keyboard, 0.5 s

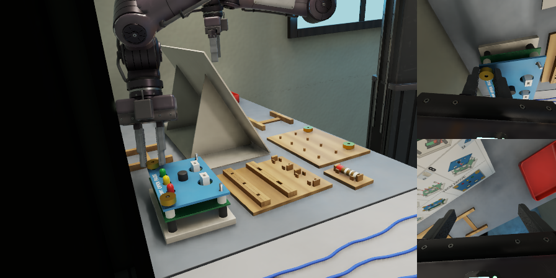R 16 110 1053, 0 100 0, 10 0 99, 110. L -131 242 545, 2 94 -34, 100 0 4, 24. Base. Camera 322, -3 36 93, 100 9 0

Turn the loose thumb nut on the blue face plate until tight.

L> d2 r1 s1 e42 x24
